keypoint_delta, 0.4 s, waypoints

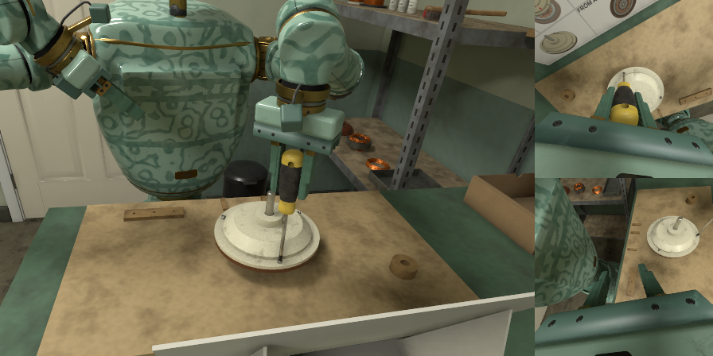R -220 217 611, 58 71 39, 56 0 -83, 50. L 57 263 457, 1 100 0, -90 1 43, 33. Base. Camera 471, 4 48 87, 100 -9 0

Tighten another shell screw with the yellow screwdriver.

R501499501499501499498502498 L502494499503500477494501528 B500500500
